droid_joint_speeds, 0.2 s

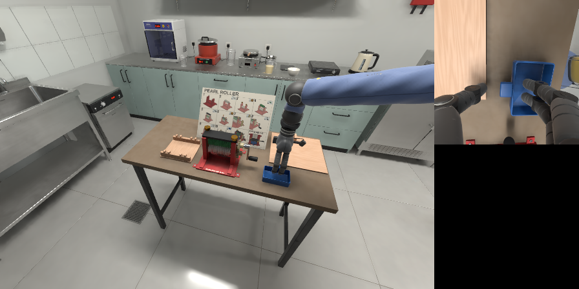R joints 108 42 -120 104 -70 13 -15, 741 -274 40, -9 3 -100, -96 26 9, 70, tips 0 -51 177, 15 42 178, -15 42 178. Torso joints 683. Base. Head 2 39. Camera 143 -3 650, 77 3 -63, 4 -100 0

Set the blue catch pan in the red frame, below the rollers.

[-0.01, 0.00, 0.00, 0.00, 0.01, -0.01, 0.00, 0.67, 0.000, 0.036, 0.000, 0.000, -0.016, 0.000, 0.000, -0.016, 0.000, 0.000, 0.000, 0.000, 0.00, 0.00, 0.00]
